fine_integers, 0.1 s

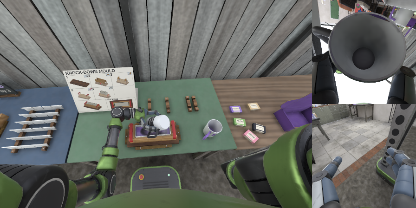R -11 -587 948, -71 61 -34, 65 76 0, 107, tips 0 -63 145, 12 61 147, -12 61 147. L 380 -34 1033, -56 -83 9, 80 -56 -21, 75, tips 0 48 145, 12 -45 146, -12 -44 146. Base. Camera 100 -6 1704, 51 -3 -86, -7 -100 0
-1058,-58660,94828,-6798,-18292,-4706,10713,0,-6287,14530,1152,6143,14684,-1151,6130,14688,37982,-3384,103303,14974,10191,-18449,7492,0,4795,14511,1151,-4451,14641,-1151,-4363,14648,0,0,0

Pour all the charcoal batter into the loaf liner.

-1069,-58662,94830,-6795,-18292,-4708,10798,0,-6381,14516,1152,6236,14675,-1152,6224,14679,37565,-4421,102556,16084,11352,-17639,6016,0,2637,14279,1151,-2655,14441,-1152,-2569,14448,-6,-1,0
